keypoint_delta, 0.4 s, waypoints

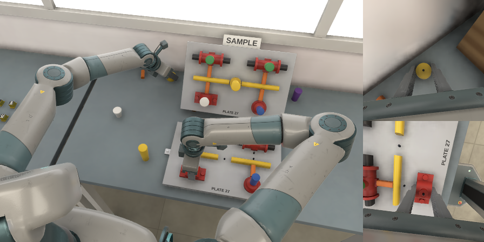R 18 924 415, 0 100 0, -20 0 -98, 39. L -70 945 897, 36 84 40, 75 -1 -66, 42. Base. Camera 964, -2 83 56, 100 2 0

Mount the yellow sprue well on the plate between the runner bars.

R498502501507500513501500483 L501502500491501508506499495 B500500500
